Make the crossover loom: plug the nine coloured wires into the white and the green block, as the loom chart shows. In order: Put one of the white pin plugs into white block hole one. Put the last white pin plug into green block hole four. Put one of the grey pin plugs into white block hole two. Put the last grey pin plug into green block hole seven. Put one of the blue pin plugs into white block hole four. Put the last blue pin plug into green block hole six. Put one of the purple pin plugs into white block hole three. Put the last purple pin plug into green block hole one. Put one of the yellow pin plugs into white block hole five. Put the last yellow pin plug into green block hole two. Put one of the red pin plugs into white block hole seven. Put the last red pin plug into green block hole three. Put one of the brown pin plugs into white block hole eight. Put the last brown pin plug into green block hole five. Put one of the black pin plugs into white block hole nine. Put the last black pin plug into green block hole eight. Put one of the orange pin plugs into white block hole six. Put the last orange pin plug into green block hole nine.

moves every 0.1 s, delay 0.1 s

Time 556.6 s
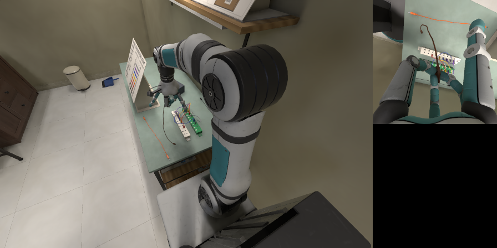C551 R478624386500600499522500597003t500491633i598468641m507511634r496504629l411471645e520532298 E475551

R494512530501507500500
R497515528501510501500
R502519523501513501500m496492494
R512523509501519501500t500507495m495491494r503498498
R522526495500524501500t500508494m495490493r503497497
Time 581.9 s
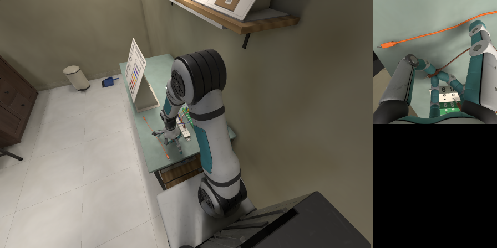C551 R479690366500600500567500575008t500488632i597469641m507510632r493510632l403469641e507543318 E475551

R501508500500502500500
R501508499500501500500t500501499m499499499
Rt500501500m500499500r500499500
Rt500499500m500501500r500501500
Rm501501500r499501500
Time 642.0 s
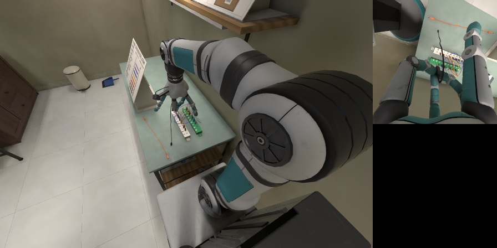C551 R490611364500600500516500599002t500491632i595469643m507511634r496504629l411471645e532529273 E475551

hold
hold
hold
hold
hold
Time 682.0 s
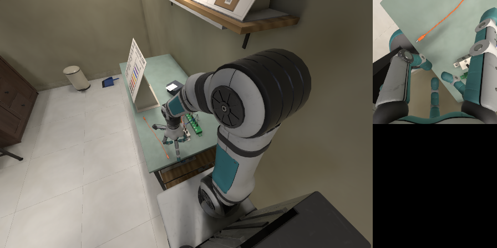C551 R481665345500600502588499548027t500478631i610464632m512517632r487518631l387463629e523530286 E475551

R478526470t500502499i502499498m499498499r502498499l501500501
R487532483t500499502i504499496m501501502r499501502l499500499
R495530493r500500501l499500499
R500523498i504499496
R501512500i502499498
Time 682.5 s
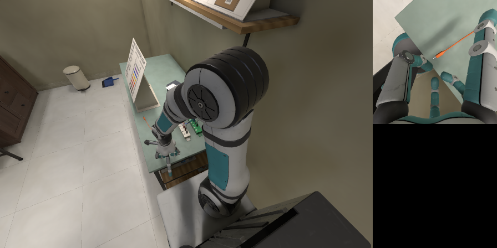C551 R475680336500600501588499548026t500479633i609465632m512517633r488517632l390464632e514533294 E475551

Rl498499498
Ri503499498
Ri504499496
Ri503499497l496499496
R501500500
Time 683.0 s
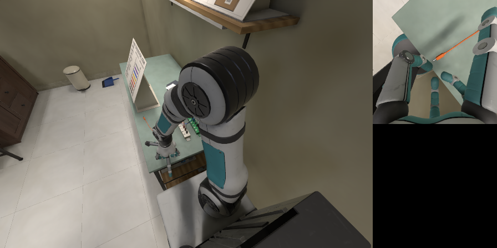C551 R475681336499600501588500548026t500479633i612464630m512517633r488517632l390464632e513533295 E475551

R501501501l497499497
R498509506t500501500m500499500
R495519511499499500500
R495524511
R497525508499499500500l496499496
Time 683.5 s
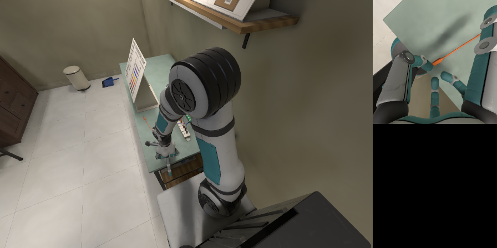C551 R473689339500600500587500549025t500480633i613463629m512516633r488517632l390464632e506537303 E475551

R499519504
R501512501
R501506500
hold
hold
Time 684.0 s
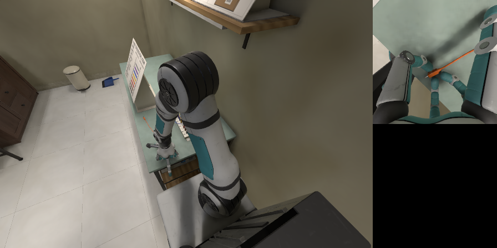C551 R472695341500600500587500550024t500480632i613463629m512516632r488517632l390464632e502540309 E475551

Rt500501500m499499500r501499500l497499497
Rt500504500m497497500r503496500
Rt500504500
Rt500504501m497497501r502497501
Rt500504501m498497501r502497501
Rt500504501m498496501r502497501
Rt500505500m497496500r503496500
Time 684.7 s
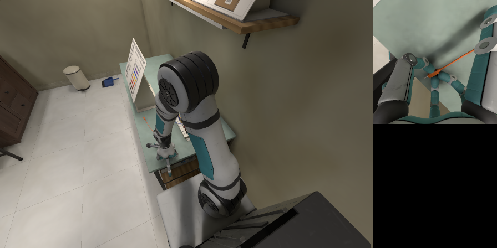C551 R472695341500600500587500550012t500487633i613463629m508512632r491512632l389464631e502540309 E475551

Rt500501500m497496500r503496500
Rt500501499m499499499r501499499l498499498
Rt500503498i495502504m499498498r501498498l501500500
Ri494502505r501499498l503501502
Rt500503498i494502505l504501503
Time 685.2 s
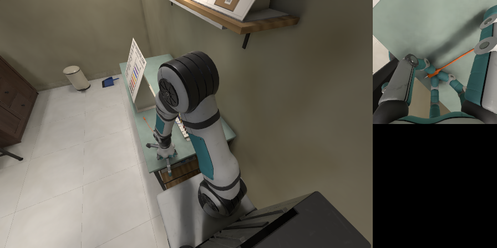C551 R472695341500600500587500550008t500488633i610464631m507510633r493510632l391465633e502540309 E475551

Ri494502504l502501501
Ri494502505
hold
R502499499l497499498
R502491500500498500500i494502505m499497498l498499498
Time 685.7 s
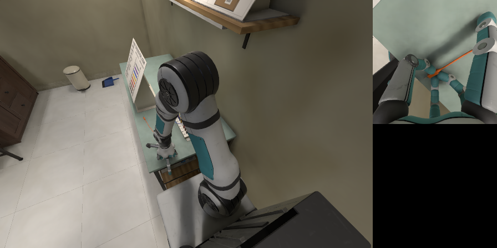C551 R472695341499600500587501550008t500489632i606465635m507510632r493511632l399467639e502540309 E475551

R502482502500494500500i494502505r501498498
R504479508500483500500i495502504
R506481514500471499500i498501501m498497498l504501503
R507483519500463499500i501500499l506502504
R507484521500459500500i500500499l505502503
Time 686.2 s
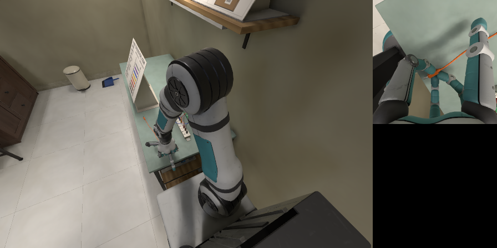C551 R474686346500600500566500575008t500489632i599468640m507510632r493511632l399467639e508536304 E475551

R508488522500458500500i497501501l502501501
R508491523500457500500i496501503l502501501
R509494523500457500500i495501503l503501502
R510496522500458500500
R513498521500464503500i499500500
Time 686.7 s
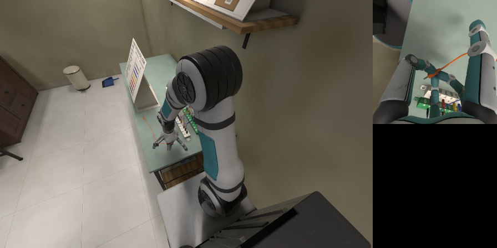C551 R478681358499600500490500599008t500489632i595469642m507510633r493511632l405469642e511537308 E475551

R516498519499471506500i499501500l501500500
R516498514498480506500
R513499508498489505500
R514503508497492506500
R517507509495491508500
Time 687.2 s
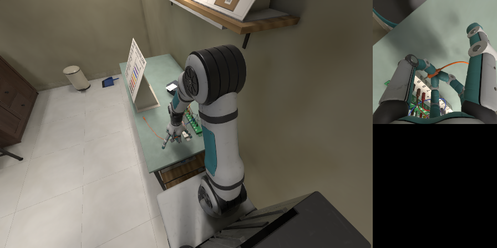C551 R484681366490599494450500587008t500489632i593470643m507510633r493511632l406470643e516538313 E475551

R514512506496494506500
R506515502
R501511500
hold
hold
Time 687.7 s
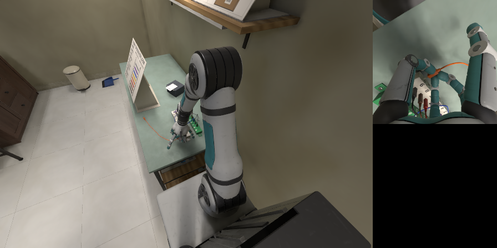C551 R489687369484598489445500583008t500489632i593470643m507510633r493511632l406469643e516542320 E475551

R502505499502499498500
R503510500503498497500i501499500r501498500
R504507502502499498500t500502499i503499499r500499500l498499499
R506502503501500499500t500501499i504498498m499498498l496499498
R506499502502500498500i504498497l494499497
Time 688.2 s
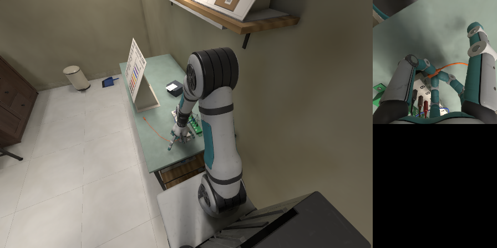C551 R490689369488599492443500582008t500489632i596469642m507510633r492511633l406468642e515543321 E475551

R505496502503500496500i505498497l494499497
R504494501504500494500i505499497l495499497
R504492501505500493500i504499497
R504492502506500492500m500499499l497499498
R504493503507500491500i502499498l498499498
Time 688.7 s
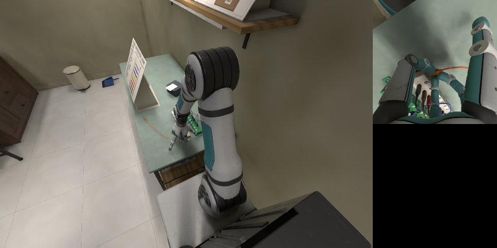C551 R492687371499600499443500582009t500488632i602467638m507510632r492511633l398467638e514540317 E475551

R505495502506500491500m500499500l498499498
R506495502506500491500i502499499
R507496503506500491500
R506497503506500492500t500501500m499499499l499500499
R506498503506500492500
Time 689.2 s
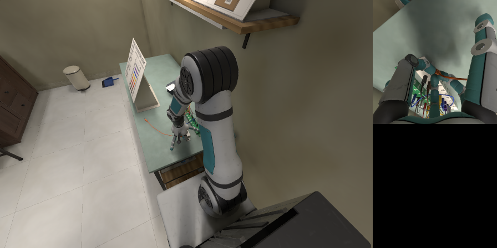C551 R495685373516598511443500582008t500489632i605466636m508510632r492510632l396466636e511540314 E475551

R506498503505500493500
R504499502503500496500
R502499500
Rt500501499i501500499
hold
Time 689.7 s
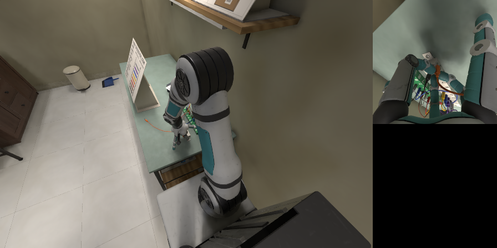C551 R497684374524596517443500582008t500489633i605466636m508510632r492510632l395466635e510540314 E475551

hold
hold
hold
R499493498t500503498m498497498r502498498l499500500
R496485496t500506495i497501502m496495496r504496496l502501502
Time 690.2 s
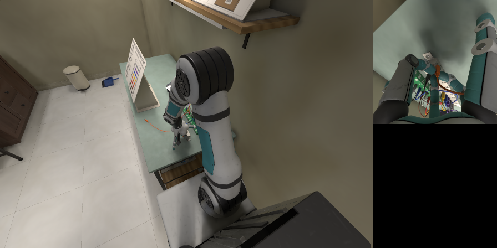C551 R497684374524596517443500582008t500489632i606466635m507510632r492510632l395466635e510539313 E475551

R496476495499500502500t500509493i494502504m495493494r505494494l506502504
R498469494497501504500t500508494i494502504m495492494l506502504
R497463492495500507500i494502504r503497498l506502504
R495460490493500510500t500508494i493502504m495491494l507502504
R494459489493501510500i493502504l507502504
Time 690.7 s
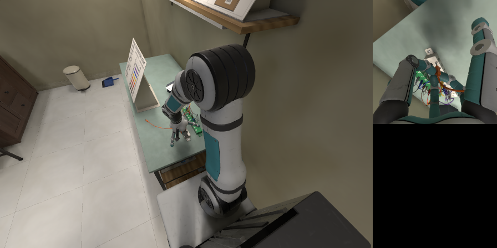C551 R494668370516598512443499582003t500490632i599468640m506511632r496504628l401468640e519533299 E475551

R494460489493501510500i494502504l507502504
R495463490494502508500i495502503l506502503
R497467492496503506500
R499469494497504504500
R500470495498505502500
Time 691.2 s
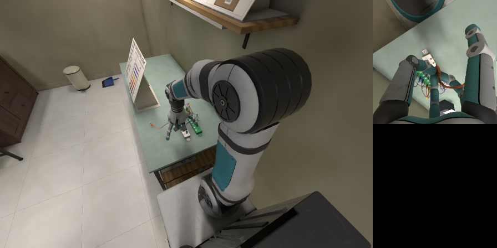C551 R490648365501600502447499584003t500491632i591471645m506511633r496504628l411471645e526530285 E475551

R501471495499505501500
R501471495499505500500t500507494i498500501m496491494
R502471495499506500500t500506496m497492495r501500500
R502472496500506500500
R502472497500507500500
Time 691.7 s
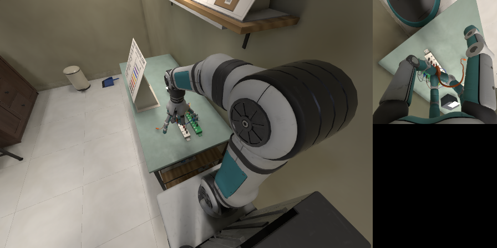C551 R491632362500600500456500590003t500491632i589471645m506512633r496504629l411471645e531529276 E475551

R501473497499508500500t500506495
R501478499500507500500
R502484500500507500500
R502486501500509500500
R502486502500510500500
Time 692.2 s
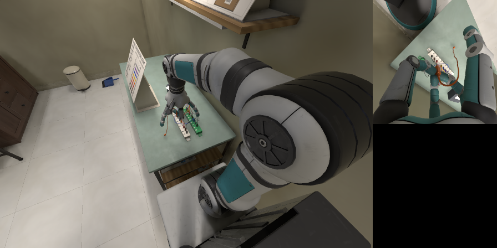C551 R491620361500600500469500595003t500491632i588471646m506512633r496505629l411471645e532530272 E475551

R502487502500511500500
R502487502499511500500
R502488503499510500500
R502489503500509500500
R501493501
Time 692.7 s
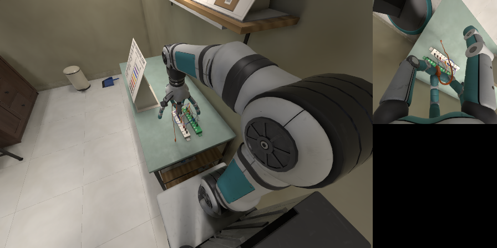C551 R491613363500600500489500599003t500491632i588471646m506512633r496505629l411471645e532530272 E475551

hold
hold
hold
R501500500500501500500
hold
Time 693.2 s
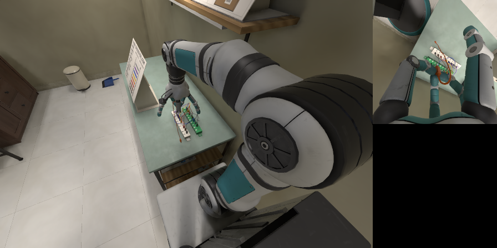C551 R491612363500600500492500600003t500491632i588471646m506512633r496505629l411471645e532530272 E475551

hold
hold
hold
hold
R496503498500501501500
